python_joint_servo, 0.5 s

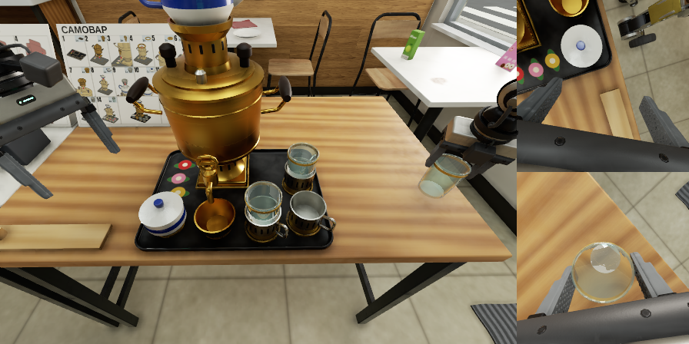R joints 110 69 -123 94 -96 67 55, 481 -435 81, 22 -13 -97, -49 -87 0, 68. L joints 93 69 -79 110 -69 100 -75, 369 276 196, -13 -22 -97, -87 49 0, 100. Torso joints 346. Base. Head 0 46. Camera 121 0 440, 69 0 -72, 0 -100 0
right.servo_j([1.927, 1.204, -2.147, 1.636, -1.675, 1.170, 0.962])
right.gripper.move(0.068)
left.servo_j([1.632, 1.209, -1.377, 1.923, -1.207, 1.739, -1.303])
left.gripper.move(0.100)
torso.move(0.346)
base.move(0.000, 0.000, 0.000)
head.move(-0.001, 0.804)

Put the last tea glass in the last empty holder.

right.servo_j([2.019, 1.198, -2.129, 1.729, -1.655, 1.275, 1.027])
right.gripper.move(0.058)
left.servo_j([1.630, 1.210, -1.378, 1.923, -1.207, 1.738, -1.305])
